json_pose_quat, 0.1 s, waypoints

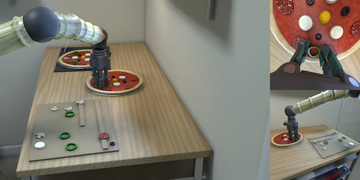R 756 123 34, 0 -1 -100, 52 -85 0, 40. Camera 685 -1385 715, 14 89 -44, 99 -16 -1
{"arm": {"position": [0.756, 0.123, 0.034], "rotation": [0.002, 0.963, 0.271, -0.002], "gripper": 0.040}}

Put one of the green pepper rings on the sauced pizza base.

{"arm": {"position": [0.756, 0.124, 0.034], "rotation": [0.002, 0.962, 0.274, -0.001], "gripper": 0.051}}
